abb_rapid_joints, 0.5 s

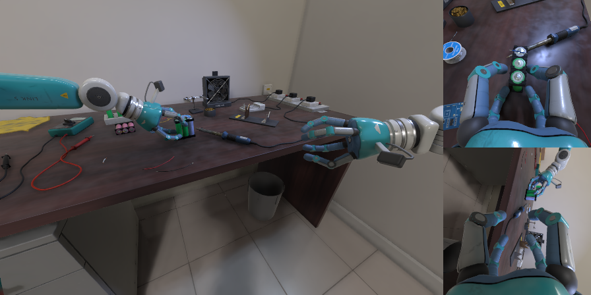R joints 50 11 -25 57 99 -72 -34, 524 37 827, -13 94 -31, 68 31 66, 51, tips 0 -32 123, 33 0 123, 0 32 124, -32 0 123. L joints 0 70 -14 111 -115 27 -45, 481 410 800, 74 -33 -58, 8 -82 57, 45, tips 0 29 123, 30 0 123, 0 -29 123, -29 0 123. Torso joints 374. Camera 155 47 991, 74 45 -49, 52 -86 0
T_ROB_R: MoveAbsJ [49.8,10.8,-25.4,56.6,99.3,-71.9,-33.9], vmax, fine, tool0;
T_ROB_R: g_MoveTo 51.3;
T_ROB_R: Set_thumb [0.0,-32.5,123.2];
T_ROB_R: Set_index [32.7,0.0,123.3];
T_ROB_R: Set_middle [0.0,32.2,123.5];
T_ROB_R: Set_ring [-32.4,0.0,123.3];
T_ROB_L: MoveAbsJ [0.0,70.3,-14.2,110.6,-115.0,27.0,-45.1], vmax, fine, tool0;
T_ROB_L: g_MoveTo 44.8;
T_ROB_L: Set_thumb [0.0,29.3,123.2];
T_ROB_L: Set_index [29.6,0.0,123.3];
T_ROB_L: Set_middle [0.0,-28.9,122.6];
T_ROB_L: Set_ring [-29.2,0.0,123.4];
Set_torso [374.5];

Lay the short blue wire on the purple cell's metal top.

T_ROB_R: g_MoveTo 51.4;
T_ROB_R: Set_thumb [0.0,-32.4,123.2];
T_ROB_R: Set_index [33.1,0.0,123.2];
T_ROB_R: Set_middle [0.0,32.3,123.5];
T_ROB_R: Set_ring [-32.9,0.0,123.2];
T_ROB_L: MoveAbsJ [-11.3,80.9,-2.7,118.3,-108.0,25.1,-42.4], vmax, fine, tool0;
T_ROB_L: g_MoveTo 61.4;
T_ROB_L: Set_thumb [0.0,37.4,123.2];
T_ROB_L: Set_index [37.4,0.0,123.4];
T_ROB_L: Set_middle [0.0,-37.5,123.6];
T_ROB_L: Set_ring [-37.2,0.0,123.5];
